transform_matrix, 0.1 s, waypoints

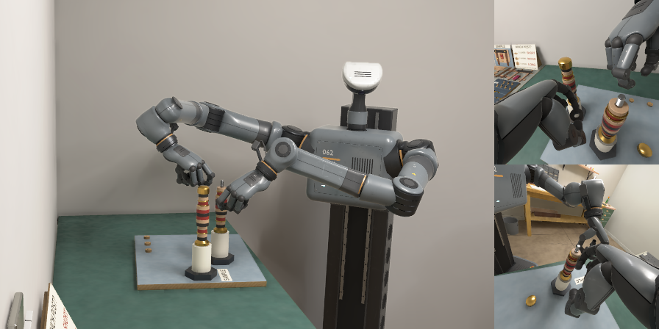R 536 -334 231, -29 4 -96, 13 99 1, 24, tips 18 19 108, 26 75 109, 6 44 74, -13 40 66. L 564 -208 187, -19 -44 -88, -96 28 7, 11, tips 17 -26 108, 26 -64 109, 6 -44 66, -13 -42 59. Camera 2174 550 648, -90 -40 -18, -41 91 4
right matrix: -0.949 0.132 -0.286 0.536 0.124 0.991 0.044 -0.334 0.290 0.006 -0.957 0.231; gripper: 0.024; thumb: 0.018 0.019 0.108; index: 0.026 0.075 0.109; middle: 0.006 0.044 0.074; ring: -0.013 0.040 0.066
left matrix: -0.214 -0.958 -0.189 0.564 -0.853 0.278 -0.442 -0.208 0.476 0.067 -0.877 0.187; gripper: 0.011; thumb: 0.017 -0.026 0.108; index: 0.026 -0.064 0.109; middle: 0.006 -0.044 0.066; ring: -0.013 -0.042 0.059

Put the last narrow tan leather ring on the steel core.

right matrix: -0.985 -0.106 -0.133 0.500 -0.108 0.994 0.007 -0.361 0.131 0.021 -0.991 0.174; index: 0.027 0.075 0.109
left matrix: -0.319 -0.913 -0.255 0.538 -0.819 0.401 -0.410 -0.238 0.476 0.078 -0.876 0.268; gripper: 0.007; thumb: 0.017 -0.028 0.106; index: 0.026 -0.058 0.107
